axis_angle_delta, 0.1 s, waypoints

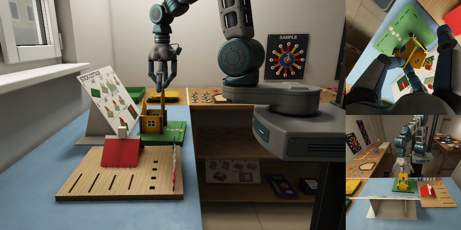R 493 -202 215, 2 0 -100, 100 -3 2, 0, tips 0 -7 156, 98 0 156, 0 9 157, -98 0 156. Base. Camera 376 774 382, 8 -95 -29, -100 -8 -1

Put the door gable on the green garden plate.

position: 0.0 0.0 -0.2; rotation: -0.04 0.02 1.00 0.6; thumb: 0.0 1.8 -1.2; index: 0.0 0.0 0.0; middle: 0.0 -2.8 -2.0; ring: 0.0 0.0 0.0
base: 0.0 0.0 0.1
